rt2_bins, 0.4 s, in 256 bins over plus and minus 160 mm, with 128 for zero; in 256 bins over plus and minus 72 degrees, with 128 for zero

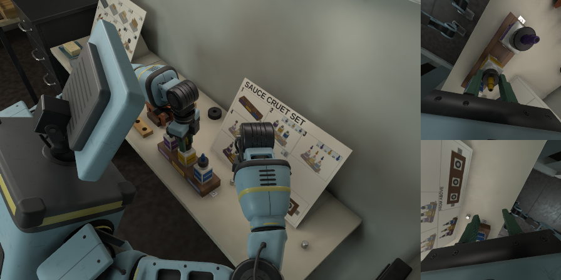R 475 -282 173, 0 1 -100, -84 -53 0, 50. L 467 -6 124, 0 0 -100, 92 39 0, 35. Base. Camera 82 -590 897, 44 52 -73, 77 -63 1

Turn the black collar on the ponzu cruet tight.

0 128 128 128 128 128 128 139 128 128 128 128 128 168 151 128 128 128
